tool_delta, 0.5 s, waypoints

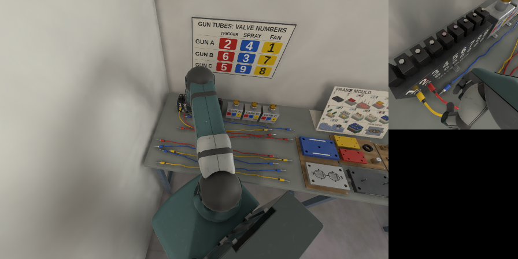R -56 872 744, -64 73 25, 77 61 18, 13, tips 17 27 106, 17 66 108, 6 44 74. Base. Head -37 55. Camera 953, 0 82 57, 100 0 0

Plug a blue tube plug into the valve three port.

R492527496496478440499t500500500i500500500m500500500 B500500500
